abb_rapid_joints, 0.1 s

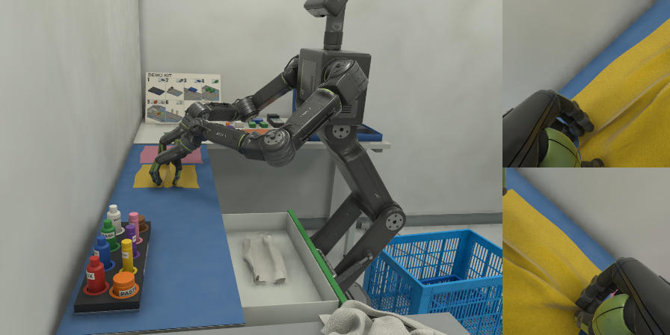R joints 45 23 -53 84 21 -67 43, 591 -109 822, 5 1 -100, 99 9 5, 0, tips 15 39 123, 20 54 125, 4 54 125, -13 50 122, -27 51 109. L joints 50 22 -61 81 23 -63 48, 598 87 817, 7 0 -100, -99 12 -7, 35, tips 14 -20 125, 21 -68 125, 4 -71 125, -13 -69 122, -27 -70 109. Torso joints 431. Base. Camera 558 1432 1321, -18 -93 -32, -98 17 5
T_ROB_R: MoveAbsJ [45.0,23.1,-53.4,84.3,21.4,-67.0,43.3], vmax, fine, tool0;
T_ROB_R: g_MoveTo 0.0;
T_ROB_R: Set_thumb [15.5,39.1,123.2];
T_ROB_R: Set_index [20.3,53.8,125.0];
T_ROB_R: Set_middle [3.6,54.4,125.1];
T_ROB_R: Set_ring [-12.6,49.8,122.0];
T_ROB_R: Set_little [-27.2,51.4,109.0];
T_ROB_L: MoveAbsJ [49.7,22.1,-61.5,80.9,22.6,-63.4,47.8], vmax, fine, tool0;
T_ROB_L: g_MoveTo 35.2;
T_ROB_L: Set_thumb [14.0,-19.5,124.6];
T_ROB_L: Set_index [20.9,-68.4,125.3];
T_ROB_L: Set_middle [4.0,-70.9,124.9];
T_ROB_L: Set_ring [-12.9,-68.6,122.0];
T_ROB_L: Set_little [-27.2,-69.8,109.1];
Set_torso [430.7];
Set_base [0.0,0.0,0.0];

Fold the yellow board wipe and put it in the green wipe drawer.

T_ROB_R: MoveAbsJ [45.0,23.0,-53.4,84.2,21.4,-67.0,43.2], vmax, fine, tool0;
T_ROB_R: Set_thumb [15.8,45.5,121.1];
T_ROB_R: Set_index [20.1,50.3,123.8];
T_ROB_R: Set_middle [3.7,52.9,124.5];
T_ROB_R: Set_ring [-12.6,50.6,122.0];
T_ROB_R: Set_little [-27.1,51.4,109.0];
T_ROB_L: MoveAbsJ [49.5,21.8,-61.6,79.7,22.0,-62.2,47.7], vmax, fine, tool0;
T_ROB_L: g_MoveTo 6.0;
T_ROB_L: Set_thumb [16.0,-42.5,119.6];
T_ROB_L: Set_index [20.9,-60.0,123.9];
T_ROB_L: Set_middle [4.0,-65.7,124.3];
T_ROB_L: Set_ring [-12.9,-64.0,122.1];
T_ROB_L: Set_little [-27.3,-65.7,109.1];
Set_base [0.0,0.1,0.0];
